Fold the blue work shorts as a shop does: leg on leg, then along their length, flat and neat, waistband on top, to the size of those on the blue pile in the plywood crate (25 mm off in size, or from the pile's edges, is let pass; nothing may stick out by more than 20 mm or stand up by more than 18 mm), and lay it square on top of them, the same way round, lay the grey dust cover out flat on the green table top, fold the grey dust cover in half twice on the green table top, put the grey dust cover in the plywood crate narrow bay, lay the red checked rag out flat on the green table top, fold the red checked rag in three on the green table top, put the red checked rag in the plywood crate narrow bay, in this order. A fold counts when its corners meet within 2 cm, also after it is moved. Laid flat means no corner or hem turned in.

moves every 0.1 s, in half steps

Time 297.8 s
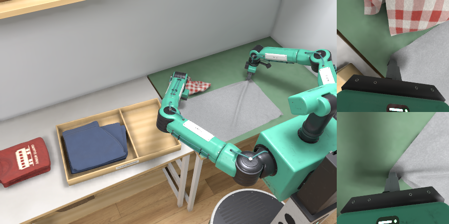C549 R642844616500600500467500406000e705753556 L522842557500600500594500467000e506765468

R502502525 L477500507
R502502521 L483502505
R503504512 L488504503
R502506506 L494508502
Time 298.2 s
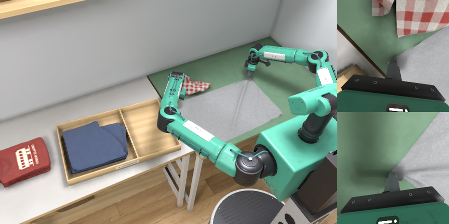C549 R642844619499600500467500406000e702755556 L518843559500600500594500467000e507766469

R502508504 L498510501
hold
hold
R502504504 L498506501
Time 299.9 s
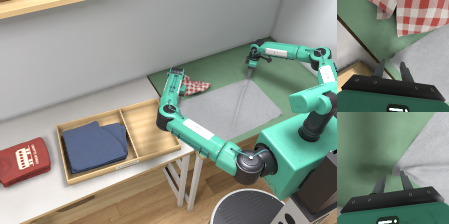C549 R642836620500600500467500405042e704750556 L518836559500600500594500467042e506762468

R498498490500500500496
R493498483500500500486
R489498474
R485498469500500500491
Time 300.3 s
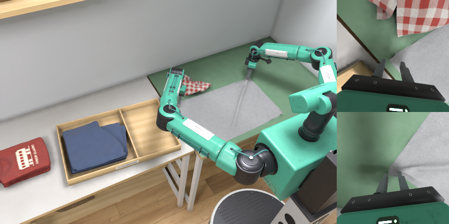C549 R640836616500600500467500405020e704749555 L518836559500600500594500467042e506762468

R485498469
R489500472500500500491
R490502476
R492504480500500500490
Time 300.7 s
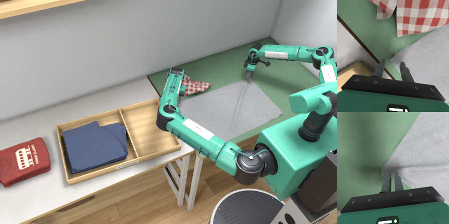C549 R638837611500600500467500405000e705748555 L518836559500600500594500467042e506762468

R493512483
R496522486
R499528492
R499528498
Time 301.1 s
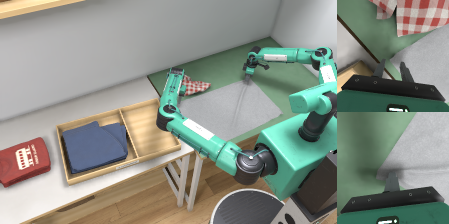C549 R637841609500600500467500405000e705750555 L518836559500600500594500467042e506762468

R500522504
R502522510
R503510512
R503510512
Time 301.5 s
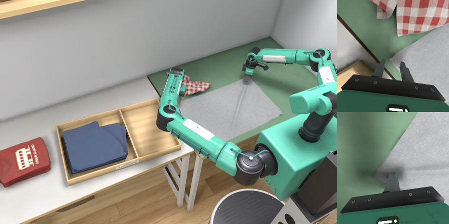C549 R637844610500600499467499405000e703752556 L518836558500600500594500467042e506762468

R504510509
R503510507
hold
hold
R503502503
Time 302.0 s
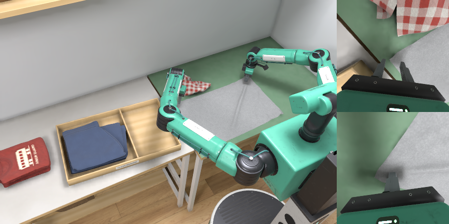C549 R637844611500600499467499405000e703753556 L518836558500600500594500467042e506763468

R504494505502500499510
R504482505502500499507
R505468502501500502519
R507462506
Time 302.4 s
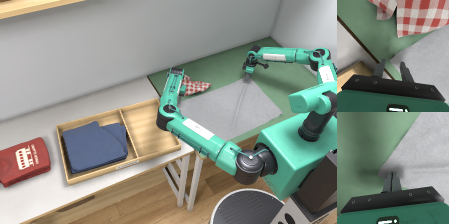C549 R637841612500600500467500405010e704751556 L518836559500600500594500467042e506762468

R511466515500500500526
R513476521
R514482522500502500506
R514486518
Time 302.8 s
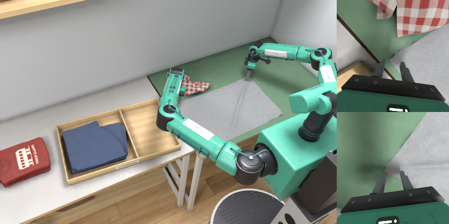C549 R640836616500600499467499406042e704750556 L518836559500600500594500467042e506762468

R512490512
R507494506
hold
hold
R500498500 L500498500
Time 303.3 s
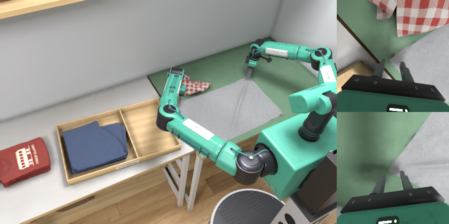C549 R641835618500600500467499406042e704750556 L518836559500600500594500467042e506762468

R499498503 L499498503 B498500500
R496498506 L496498506 B496500500
R494496511 L496498510 B493500500
R491496515 L492496516 B490500500
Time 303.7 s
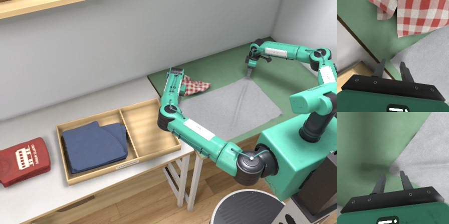C549 R641835619500600500467499406042e703751554 L518836559500600500594500467042e508763468

R491498519 L491498519 B487500500
R489498522 L489498522 B486500500
R488496524 L488498524 B485500500
R488498524 L489498526 B485500500
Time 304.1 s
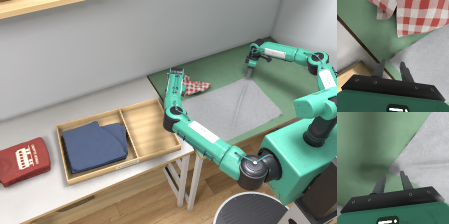C549 R641835619499600499467499406042e699753550 L518836559500600500594500467042e514764467

R488498524 L488498524 B485500500
R489496520 L489498522 B487500500
R491498515 L490498517 B489500500
R493500514 L493500514 B491500500
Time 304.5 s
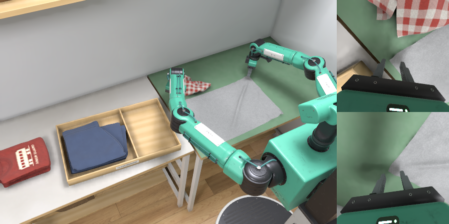C549 R641834619499600499467499406042e694757545 L518836559500600500594500467042e522766467

R495498509 L497498508 B494500500
L499498503
hold
hold
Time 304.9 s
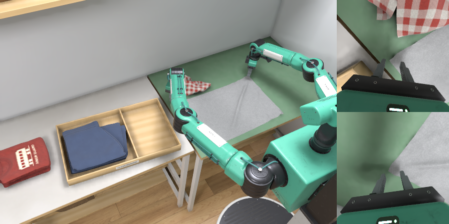C549 R641835619499600500467499406042e692758543 L518836559500600500594500467042e525766467

R501498497
hold
hold
hold
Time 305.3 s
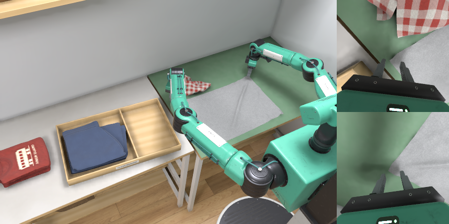C549 R641835619499600500467499406042e692758543 L518836559500600500594500467042e525766467

R500500496500494500500 L503500497500506500500
R498500494500486500500 L506500498500514500500
R497502493500478500500 L509502501500522500500
R494504492500472500500 L510502502500528500500
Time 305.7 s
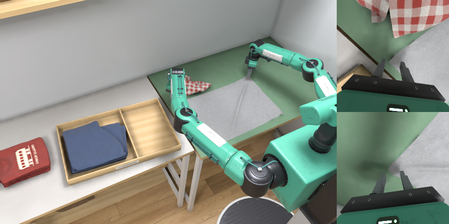C549 R641835618500600499478499403042e692758543 L519836560500600500590500457042e525766467

R494506492502468499500 L510504502500532500500
R494504492502466499500 L511502500502534499500
R497502493500466500500 L511502500502532499500
R495504493500466500500 L509504501500532500500
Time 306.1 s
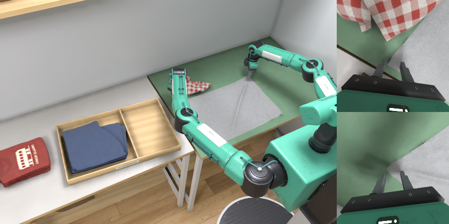C549 R639837617500600500502500400042e692759543 L521837561500600500577500436042e526767468

R495506493500468500500 L512504502500534500500
R495506493500468500500 L510504502501534502500
R494502492502468499500 L509504501501532502500
R494502492502468499500 L511504500500532500500e518502512
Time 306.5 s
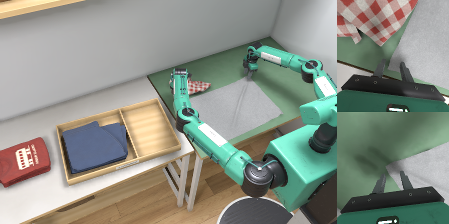C549 R638838617500600500523500403042e692760543 L523839561500600500562500422042e528769469

R497504493500470500500 L511502500500530500500
R495504493500474500497 L507500501500526500497
R497502493500480500497 L506502500500518500497
R498500494500486500500 L504500498502512499500
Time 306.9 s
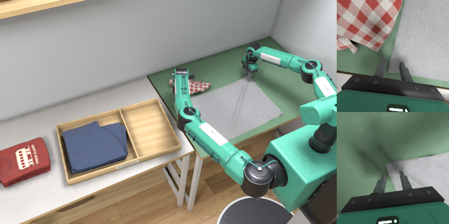C549 R637839616500600500542500409039e692761543 L525840562500600500545500411039e529768470

L503498497502506499500
L500498496500502500500
hold
L501498497
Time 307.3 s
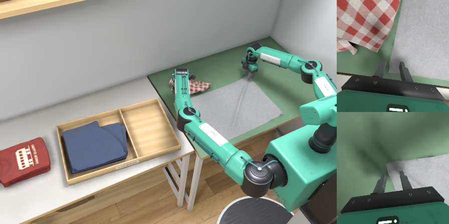C549 R637840616500600500543500410039e692761543 L525840562500600500544500410039e529769470

hold
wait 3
R502496495 L500496496
hold
hold
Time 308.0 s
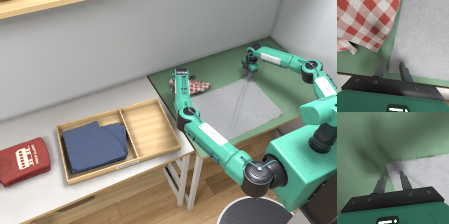C549 R637839616500600500543500410039e692761543 L525839562500600500544500410039e529768470

hold
R499504498 L500504496
R499510498 L500508496
R498512496 L498510496
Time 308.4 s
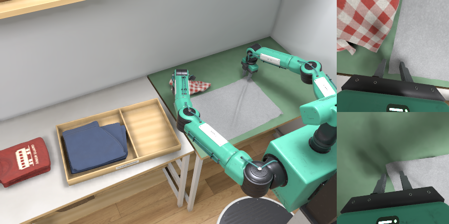C549 R637841616500600500543500410039e691762543 L525841562500600500544500410039e529769470

R498510496 L499508498
R499510498 L501508497
R501510497 L500508496
hold
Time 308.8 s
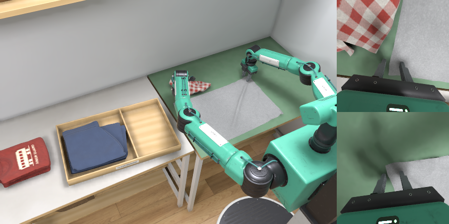C549 R637844616500600500543500410039e690763543 L524843562500600500544500410039e529770470

L500502496
hold
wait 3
R501500497502500499496 L500502496500500500495
R502500495 L502502495
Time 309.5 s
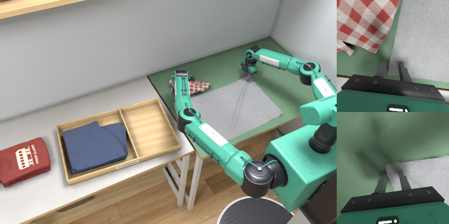C549 R637844616500600500543500410035e690763543 L525843562500600500544500410034e529770470

R501500493500500500494 L501502493500500500494
R503500492 L503502492
R503500492500500500494 L503502492500500500495
R502500490 L502502490
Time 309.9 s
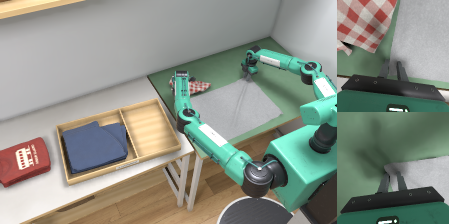C549 R637844615500600500543500410023e692763543 L525843561500600500544500410023e528770469

R503500492500500500494 L502502490502502499494
R505500491 L504502490
R503500492501500502495 L504502490500500500494
R502500490 L504502490
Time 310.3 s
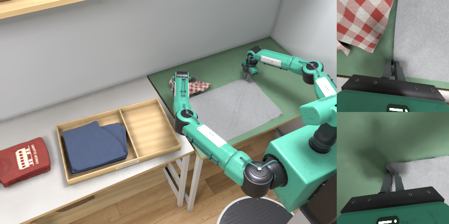C549 R638844614500600500543500410012e694762543 L526843560500600500543500410011e526770468

R503500492500500500496 L502502490500500500496
R505500491 L502502490500500500500
R504502490 L502502490500500500495
R504502490 L504502490
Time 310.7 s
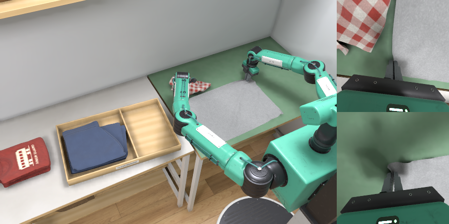C549 R638843612500600500543500410008e696761543 L526843559500600501543501410002e525770467

R505502491 L504502490
hold
L501502493
R502502495
hold
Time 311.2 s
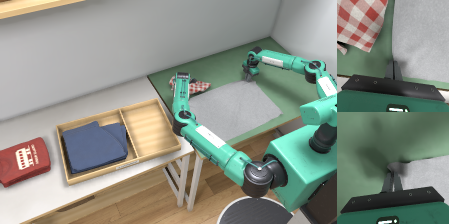C549 R638843612500600500543500410008e697761543 L526843558500600501543501410002e524770466

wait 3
R503500497
R503498497 L500500496
R503496497 L500498496
R501496497500500500495
R501496497 L500496496
hold
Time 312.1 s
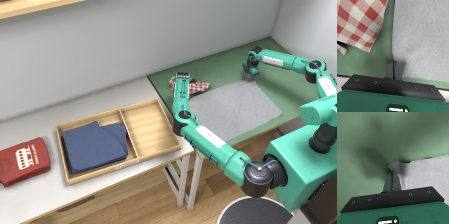C549 R639842612500600500543500410003e697760543 L526842558500600500543500410002e524770466

hold
hold
hold
L501498497
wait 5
L500498500
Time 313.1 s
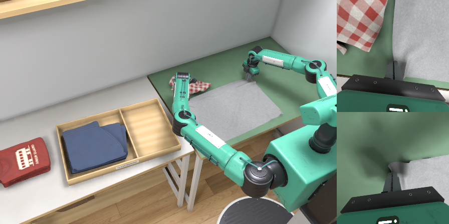C549 R639842612500600500543500410003e697760543 L526842558500600500543500410002e524770466

hold
hold
hold
R503490492 L503488492
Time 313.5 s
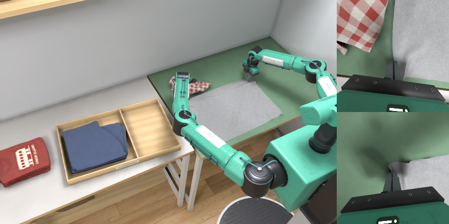C549 R639842612500600500543500410003e697760543 L526842558500600500543500410002e524770466

R505476487 L505476487
R511458478 L510458476e481476486
R512444471503500501500 L513448469e475468480
R515438463503500503500 L514442462503500501500e467468473
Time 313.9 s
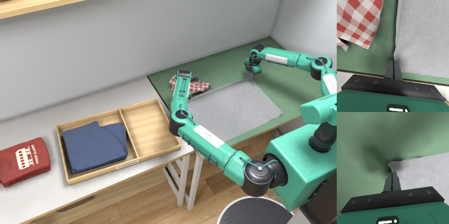C549 R640835608500600501543501410002e704754543 L528835554500600501543501410002e519764462

R517444458506500504500e553458493 L518446460507500501500e463472463
R519444457507500506500e556452490 L519446457509500501500e462470460
R519448453507500506500e559460486 L521448452509500501500
R521454450505500507500 L522452450509500501500
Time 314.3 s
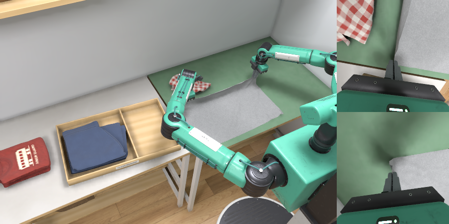C549 R644825601496600505543506410002e718744541 L531826547499600506544506410002e510758452

R524458449505500507500 L522458450509500501500
R526462448508500508500 L522464448510500502500
R524466447510500509500 L524466447512500502500
R525470444510500509500 L526468442514500503500
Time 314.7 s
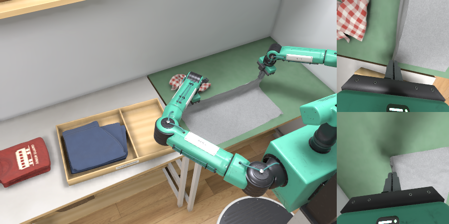C549 R649816589490599511543514411002e733739536 L537816535497599514543514411002e503754442

R526472442510500509500 L525474440514500503500e473484451
R528480441511500511500 L526480442514500503500
R528488441513500510500 L526486442513500501500
R526500444511500511500e555504471 L526500442515500500500
